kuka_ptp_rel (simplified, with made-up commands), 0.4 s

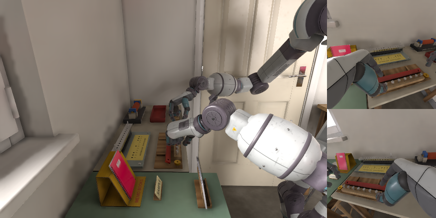R joints 27 41 -24 106 57 -48 38, 658 -162 88, 0 65 -76, 100 1 0, 13, tips 21 35 153, 23 81 155, 9 54 93. L joints 29 30 -26 110 37 -61 44, 659 79 93, 1 -53 -85, -100 0 -1, 13, tips 22 -35 154, 23 -81 155, 9 -54 93. Torso joints 542. Base. Camera 672 771 485, 6 -94 -34, -100 -6 -2

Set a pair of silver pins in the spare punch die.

R: PTP_REL {A1 -0.09, A2 -0.15, A3 -0.12, A4 -0.24, A5 -0.09, A6 0.23, A7 -0.17}
R: GRIP(13.0)
L: PTP_REL {A1 -0.19, A2 -0.20, A3 -0.08, A4 -0.32, A5 -0.39, A6 0.23, A7 0.12}
L: GRIP(12.8)
